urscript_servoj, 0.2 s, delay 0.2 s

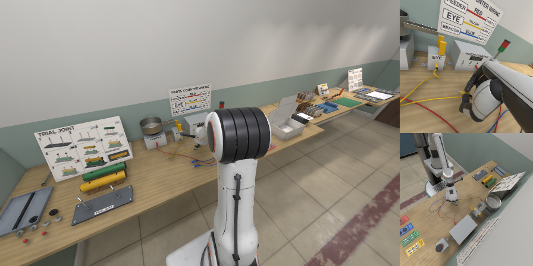R joints 18 13 121 -86 5 106, 658 -170 66, 24 11 -97, 78 -61 13, 0, tips 24 52 155, 26 78 157, 9 64 89, -14 61 79, -31 59 72. Torso joints 426. Base. Camera 19 117 707, 71 -35 -60, -44 -90 0
servoj([0.3067, 0.2233, 2.1114, -1.5008, 0.0818, 1.8532])
rq_move(255)
set_thumb([0.024, 0.052, 0.155])
set_index([0.026, 0.078, 0.157])
set_middle([0.009, 0.064, 0.089])
set_ring([-0.014, 0.061, 0.079])
set_little([-0.031, 0.059, 0.072])
set_torso([0.426])
set_base([0.000, 0.000, 0.0000])

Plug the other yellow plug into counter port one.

servoj([0.2299, 0.3203, 1.9826, -1.3742, 0.3704, 1.8682])
rq_move(254)
set_thumb([0.025, 0.063, 0.149])
set_index([0.028, 0.067, 0.151])
set_little([-0.030, 0.059, 0.072])
set_base([0.000, 0.000, 0.0002])
